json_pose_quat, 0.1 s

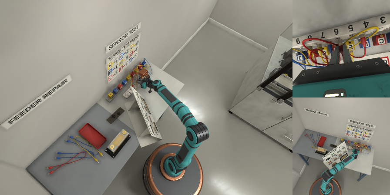R 812 -269 58, 87 6 -48, -7 100 0, 13. Camera 302 538 1339, 22 -48 -85, -77 -62 15
{"arm": {"position": [0.812, -0.269, 0.058], "rotation": [0.508, -0.027, 0.861, 0.018], "gripper": 0.013}}

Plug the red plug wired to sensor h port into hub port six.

{"arm": {"position": [0.812, -0.269, 0.051], "gripper": 0.000}}
